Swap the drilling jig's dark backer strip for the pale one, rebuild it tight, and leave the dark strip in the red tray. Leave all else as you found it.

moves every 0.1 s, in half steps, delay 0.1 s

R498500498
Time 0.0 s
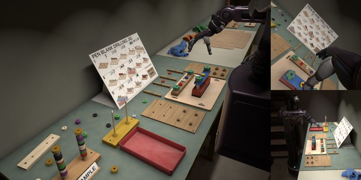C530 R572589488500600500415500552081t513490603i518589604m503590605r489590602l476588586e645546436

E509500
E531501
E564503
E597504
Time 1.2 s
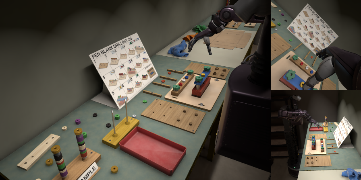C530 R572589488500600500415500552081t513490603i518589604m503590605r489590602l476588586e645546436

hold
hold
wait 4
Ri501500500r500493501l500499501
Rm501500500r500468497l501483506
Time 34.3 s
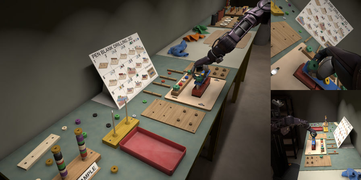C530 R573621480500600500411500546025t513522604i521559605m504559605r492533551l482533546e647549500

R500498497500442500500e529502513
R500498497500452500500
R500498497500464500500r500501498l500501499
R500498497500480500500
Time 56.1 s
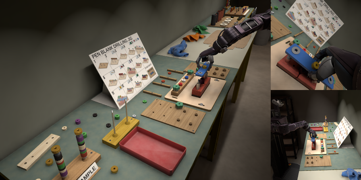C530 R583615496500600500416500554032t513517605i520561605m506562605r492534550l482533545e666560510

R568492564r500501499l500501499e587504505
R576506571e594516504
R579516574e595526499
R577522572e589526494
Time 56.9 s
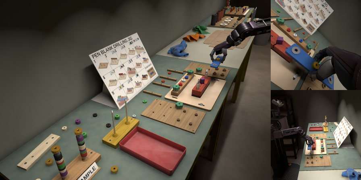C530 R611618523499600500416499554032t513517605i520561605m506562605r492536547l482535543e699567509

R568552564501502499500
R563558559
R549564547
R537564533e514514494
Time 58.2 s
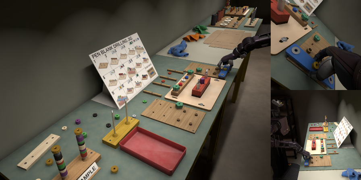C530 R631642542500600500416500554032t513517605i520561605m506562605r492536547l482535543e710577506

R500492497t500499500i500501500m500501500
R499484499t500497500i500503500m500503500
R494464495t500495500i500505500m500505500
R485450487t500492500i500508500m500508500r500500501l500500502
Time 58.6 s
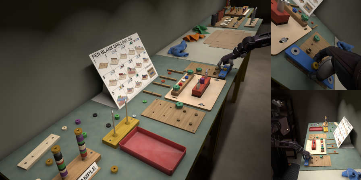C530 R631641542500600500416500555036t513515605i520563605m506563605r492536547l482535543e710577506

R467438471t500494500i500505500m500505500r500498505l500499503
R450438457t500497500r500499504l500498505
R433442445
R423448436r500500502l500500502
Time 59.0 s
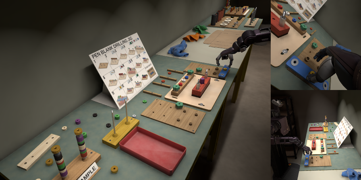C530 R626630537500600500416500555049t512508605i520570605m505570605r492534551l482534546e709573507

R419456432l501500501e439468517
R416464429l501500501
R416474429r500500502l500500501
R417482428l500500502
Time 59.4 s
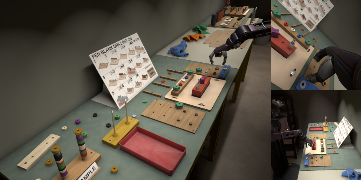C530 R610621525500600501416500555049t512508605i520570605m505570605r492534553l482533548e696568510

R424496434
R436510445r500500501
R457526464e449504503
R479540481
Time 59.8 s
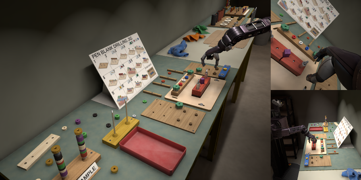C530 R594620512500600500416500555049t512508605i520570605m505570605r492534555l482533550e680566512

R494542492
R500540497
R500530497
R500522497
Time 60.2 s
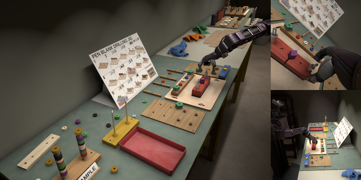C530 R592628510500600500416500555049t512508605i520570605m505570605r492534555l482533550e676569513

R500512497
hold
hold
hold
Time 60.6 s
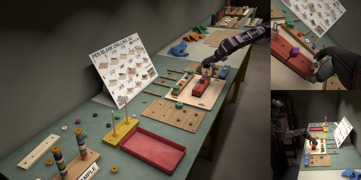C530 R592631510500600500416500555049t512508605i520570605m505570605r492534555l482533550e676571513

R500500497t500511500i500488500m500488500
Rt500512500
Rt500511500i500488500m500487500
Rt500511500i500489500m500488500
Rt500511500i500495500m500494500
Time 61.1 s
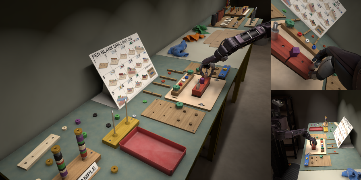C530 R592631510500600500416500555027t512519605i520558605m505558606r492534555l482533550e676571513

Rt500505500i500494500m500495500
R500490497t500501499i500498499m500498499
R500480497t501505498i499496499m500495498l500500499
R500466497t501510497i499496499m499494498r500500497l500500498
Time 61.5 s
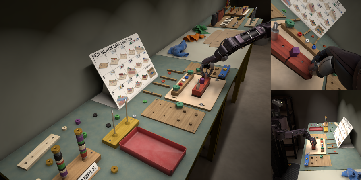C530 R592631510500600500416500555013t512526605i520551606m506551606r492534555l482533550e676571513

R500456497i499496499l501500498
R500448497t501509497i499495498l501500498
R500448497t501509497i499494498r499500498l501500498e507468495
R500446497r499500498e505466494
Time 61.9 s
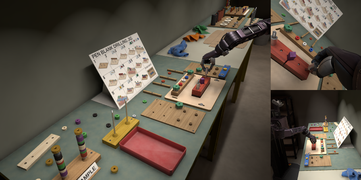C530 R592624510500600500416500555010t513527604i520551605m505549605r492534553l482533548e677567512

R500448500r500500498l500500498e505470494
R499460510499504499500t500509497m500495498r500500498l500500498
R497478524499508499500t500510497r500500498
R496506540500512500500i499494498r500501498l500500498
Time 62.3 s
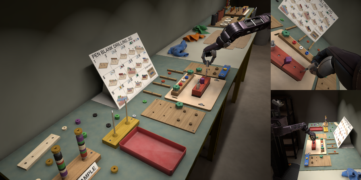C530 R592613511500600500417500555009t513528604i520551605m505549605r492534550l482533546e678561511

R495534550501516501500
R496566555500516500500l500501499
R495582550500516500500t500511497i499493498r500501499l500501499
R498590538500512500500t500512496m500495497e482544505
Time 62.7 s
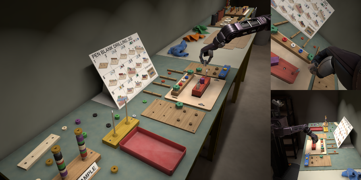C530 R591619520500600500422500563009t513528604i520550605m505549605r492535548l482533544e677565512

R497584524501508501500i498493498l500501499
R498570511t501512496
R500554503r499501499
R501536499
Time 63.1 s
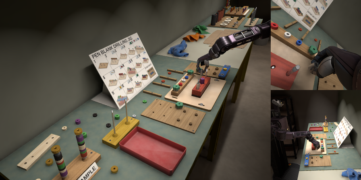C530 R591636526500600499426500568009t512528604i520550605m505549605r492536547l482535543e674574513

R500522497
R500510497
hold
hold
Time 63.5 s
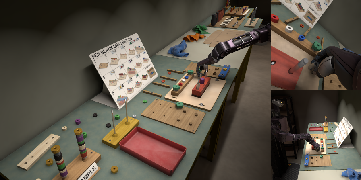C530 R591641527500600500426500568009t512528604i520550605m505549605r491536547l482535543e673577513

Rt501506499i499496499m500497499
R500498497t500499500i500499500m500499500
R500492497t500498500i500502500m500502500
R499484499t500496500i500504500m500504500
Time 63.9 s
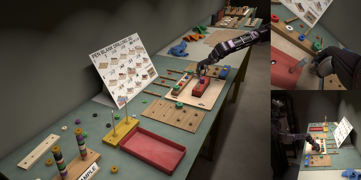C530 R591641527500600500426500568010t512527604i520551606m504549605r491536547l482535543e673577513

R499466499t500492500i500511500m500512500r500500501l500500501
R498450496t501492500r501497503l501498502
R495432488t501495500i500506500r500499504l501498504e500458497
R493420478m501502500r500498504l500499503
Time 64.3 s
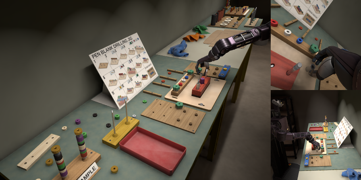C530 R591636527500600500426500568027t512520604i520560606m505559605r491535548l482534544e674574513

R485414460501496499500r500500505l500500502
R479416440500494500500l500501503
R471428422500492500500r500500503
R466444410500490500500l500500501
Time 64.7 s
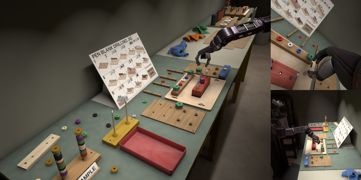C530 R588619520500600500425500566031t513518604i520561606m505561605r492534554l482533547e673565512

R462464401500488500500l500500501e453468487
R461482397499488499500e444474484
R461502397499490499500e437486483
R461520400500490500500e434500484
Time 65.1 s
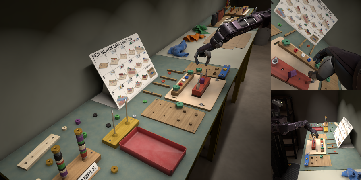C530 R581611501500600500420500561031t513518604i520561606m506561605r492534555l482533549e664559509

R466538413500490500500
R472552426500492500500l501499500
R482558451
R492554474499498501500
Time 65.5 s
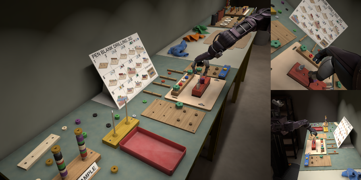C530 R575616485500600500417500556031t513518604i520561606m506561605r492534555l482534549e651561506

R498546490l500500501
R500538494
R500530497
R499522499
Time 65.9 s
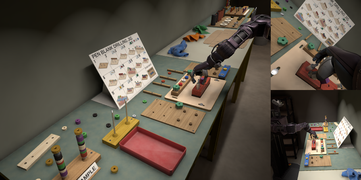C530 R573628480500600499416500555031t513518604i520561606m506561605r492534555l482533550e647567506

R500512497
hold
hold
hold
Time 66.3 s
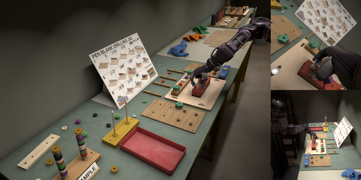C530 R573631480500600499416500555031t513518604i520561606m506561605r492534555l482533550e647569506

R499500499t500511500i500488500m500489500e499492499
Rt500504500i500497500m500498500l500500499
Rt500503500i500495499m500497500
R500500497t500504500i500495499m500495500
Rt500504500m500495500l501500500
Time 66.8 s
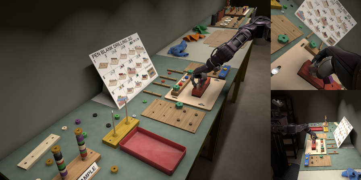C530 R573631480500600499416500555020t513523604i520555606m506556605r492534555l482533550e647568506

Rt500504500m500495500
R500492497i499500500m500499499
R500480497t501507498i499498499m500497498r500500499l500500499
R500466497t501512496i499495498m499495497r500500497l500500498
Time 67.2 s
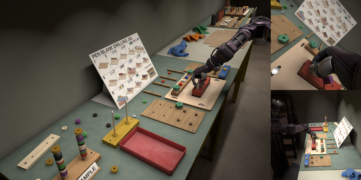C530 R573631480500600499416500555013t513526605i520551605m506551605r492534555l482533550e647568506

R500456497t501513496m499494498
R500452497i499494498m499494498l501500498
R500450497m500494498r500500498l501500498
R500448497t500511496r500500498e508462494
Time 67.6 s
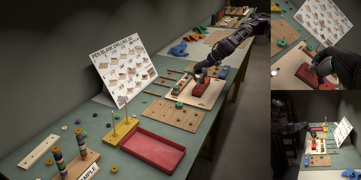C530 R573623480500600499416500555010t513528604i520550605m505551605r492534553l482533548e648564506

R498450496r500500498l500500498e507452490
R488464489e492452482
R475484480r500500498l500500498
R463512472
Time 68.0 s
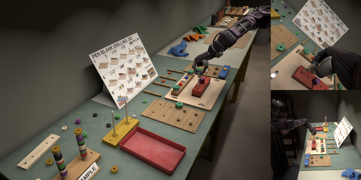C530 R573614480500600499416500555009t513528604i520550605m505551605r492534551l482533546e648555503

R454536464
R451562461
R451578461500498500500m500493497r500501499l500501499e438546473
R460584469e448556477
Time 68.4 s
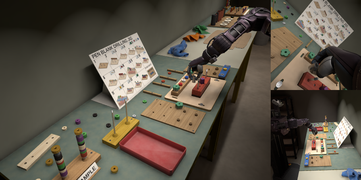C530 R564620474500600499416501555009t513528604i520550605m505551605r492533549l482533544e638559499

R472578477e464562486
R485568487
R494552492r500501499l500501499
R498536496
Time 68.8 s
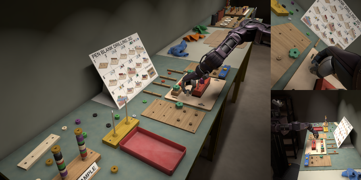C530 R557636469500600499416501554009t513528604i519550605m505551605r492534548l482534543e630570496

R500522497
hold
R500502497
hold
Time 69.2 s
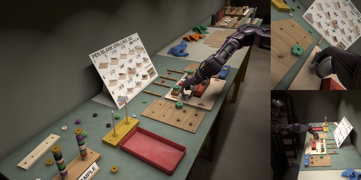C530 R557641469500600499416501554009t513528604i519550605m505551605r492535547l482535542e629574495

hold
Rt500506498i500497499m500497499
R501496499t500501500i500501500m500500501
R501490499t500498500i500502500m500502500
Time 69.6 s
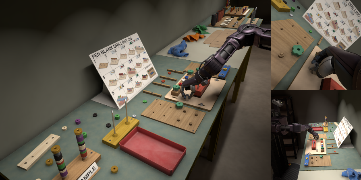C530 R557641469500600499416500554010t513528604i520550605m505551605r492535547l482535542e629574495

R500482497t500496500i500504500m500504500
R499468499t500491500i500509500m500509499r500500501l500500501
R501450501500502500500i500509500m500509500r500498503l500499502
R510432509500510500500m500506500r500499505l500498505
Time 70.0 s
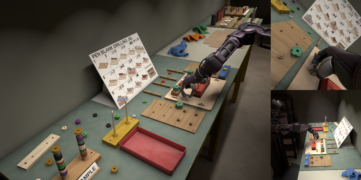C530 R557638469500600499416500554019t512523604i520554605m505556605r492535547l482535543e629572495

R521422519500518500500m500502500l500499503e520440505
R531424528501528499500r500500502e524424500
R539436535501534499500r500500502l501500501e527416494
R542452540500538500500e528420490
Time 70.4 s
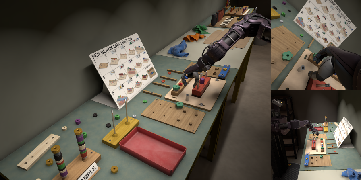C530 R561623473500600499423500563031t512518604i520561605m505561605r492534552l481533546e633561496

R543466545500538500500l500500501e525428487
R543478545501540499500r500500502l500500501e524444489
R542486543501540499500l500500501e519454488
R542498543501538499500l500500501e518472495
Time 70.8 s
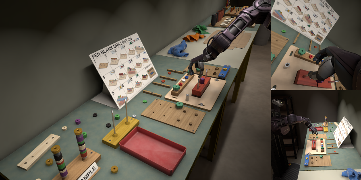C530 R569616482500600499442500581031t512518604i520561605m505561605r492534554l482533548e639547494

R543506542501538499500l500500501e516486503
R542524540501538499500l500500501e506490500
R539538540500536500500l500500501e500496497
R528548528500526500500
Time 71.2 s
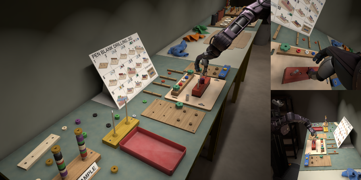C530 R578617491500600500466500594031t512518604i520561605m505561605r492534555l482533549e641543494

R518552516501516499500
R507548507
R500542500
R498530496
